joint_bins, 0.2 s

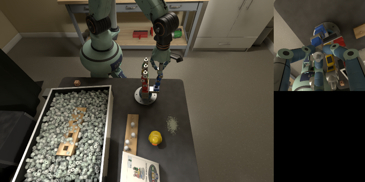R joints 14 18 99 4 58 106, 451 -104 272, -4 4 -100, -54 -84 -2, 18, tips 0 -18 146, 15 8 145, -15 8 146. Torso joints 273. Base. Camera 640 -603 802, -34 49 -81, 86 51 -5

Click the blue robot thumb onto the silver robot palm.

128 128 129 128 127 128 6 128 128 128 128 128 128 128 128 128 128 128 128 128
